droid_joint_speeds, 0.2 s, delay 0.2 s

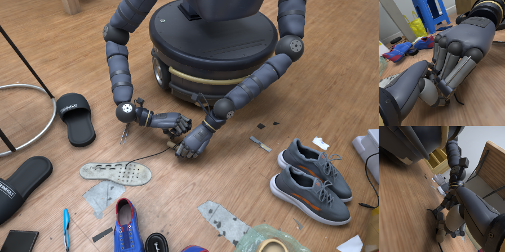R joints -27 30 10 92 115 -65 -122, 334 -266 39, 45 45 -77, 18 80 57, 12, tips 18 28 106, 18 66 108, 6 43 74, -10 41 65, -21 39 59. L joints 47 -13 -102 54 45 -17 34, 377 -290 3, -16 -30 -94, -53 83 -18, 19, tips 17 -23 107, 17 -71 108, 6 -43 74, -10 -41 65, -21 -40 58. Torso joints 20. Camera 835 -517 765, -56 30 -77, 40 91 7

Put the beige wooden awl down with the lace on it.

[-0.20, 0.21, 0.35, 0.25, 0.19, -0.06, 0.27, 0.87, 0.000, 0.000, 0.000, 0.000, 0.000, 0.000, 0.000, 0.000, 0.000, 0.000, 0.000, 0.000, 0.000, 0.000, 0.000, -0.04, 0.19, 0.32, 0.37, -0.11, -0.30, -0.14, 0.80, 0.000, 0.000, 0.000, 0.000, 0.000, 0.000, 0.000, 0.000, 0.000, 0.000, 0.000, 0.000, 0.000, 0.000, 0.000, 0.006]
